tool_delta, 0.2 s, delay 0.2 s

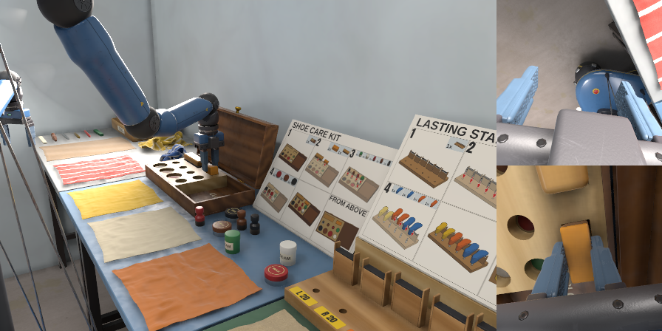R -137 477 1445, 0 100 0, 85 0 52, 29. L -845 409 1534, 0 100 0, 98 0 -21, 94. Base. Camera 548, 0 31 95, 100 0 0

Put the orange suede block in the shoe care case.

R503500502501500500497 L500500500 B500500500
